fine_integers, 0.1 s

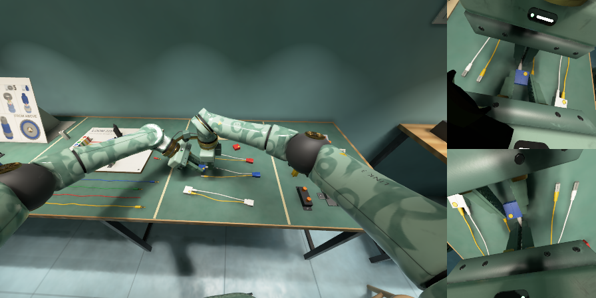R 566 2 31, 0 -2 -100, 99 -15 0, 4. L 566 45 32, -10 -69 -71, -99 15 0, 26. Base. Camera 177 -9 507, 71 -7 -70, -10 -99 0
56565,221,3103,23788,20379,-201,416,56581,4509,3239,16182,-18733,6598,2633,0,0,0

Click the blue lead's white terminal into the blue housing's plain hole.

56519,729,3178,23804,20500,-25,13,56329,3545,3291,16009,-18662,6673,33,10,-1,0
